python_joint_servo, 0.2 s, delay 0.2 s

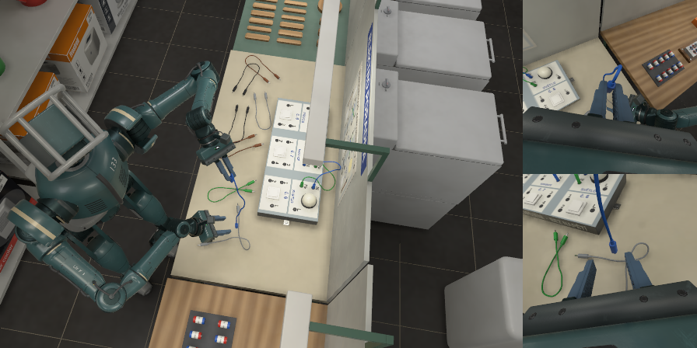R joints 72 9 -95 97 -145 47 51, 458 172 123, 44 63 -64, 82 -57 0, 47. L joints 118 71 -82 124 -90 76 39, 451 237 419, 68 -24 -70, -33 -95 1, 11. Torso joints 409. Base. Camera 829 -239 1572, -23 41 -88, 85 53 3
right.servo_j([1.265, 0.155, -1.654, 1.688, -2.528, 0.812, 0.888])
right.gripper.move(0.047)
left.servo_j([2.059, 1.232, -1.439, 2.166, -1.576, 1.318, 0.677])
left.gripper.move(0.011)
torso.move(0.409)
base.move(0.000, 0.000, 0.000)

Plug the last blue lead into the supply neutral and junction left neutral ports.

right.servo_j([1.298, 0.035, -1.679, 1.465, -2.338, 0.777, 0.749])
right.gripper.move(0.040)
left.gripper.move(0.000)
